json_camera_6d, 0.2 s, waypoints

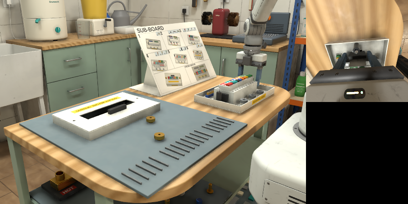R 401 -84 1208, 1 94 34, 74 22 -64, 64. Base. Camera 373, -1 -94 -34
{"arm": {"position": [0.401, -0.084, 1.208], "rotation": [0.676, -0.253, 0.692, 0.737, 0.223, -0.638], "gripper": 0.064}, "base": [0.000, 0.000, 0.000]}

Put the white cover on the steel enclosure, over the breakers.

{"arm": {"position": [0.400, -0.110, 1.198], "rotation": [0.676, -0.253, 0.692, 0.737, 0.223, -0.638], "gripper": 0.064}, "base": [0.000, 0.000, 0.000]}
